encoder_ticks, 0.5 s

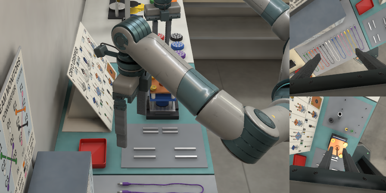R joints 116 28 -96 95 -67 94 125, 592 -113 1065, 0 0 -100, -85 -53 0, 34. L joints 162 64 -134 87 -65 116 -163, 452 560 1212, 0 0 -100, 0 -100 0, 128. Torso joints 609. Base. Camera 105 1450 1979, 27 -77 -58, -94 -34 1
3362,2362,952,3127,1282,3116,3469,34,3896,2780,526,3034,1313,3364,191,128,609,0,0,2048

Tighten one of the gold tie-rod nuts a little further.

3352,2385,981,3173,1276,3131,3225,34,3896,2780,526,3034,1313,3364,191,128,608,0,0,2048
